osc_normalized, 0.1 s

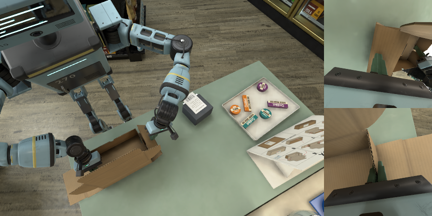R 547 -120 803, 50 -1 -87, -2 -100 0, 3. L 534 189 875, 0 -43 -90, 0 -90 43, 0. Base. Camera 833 140 1703, -44 17 -88, 48 88 -7

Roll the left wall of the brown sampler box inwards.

[0.000, 0.000, 0.000, 0.000, 0.000, 0.000, 0.90, 0.000, 0.000, 0.000, 0.000, 0.000, 0.000, 1.00, 0.000, 0.000, 0.000]
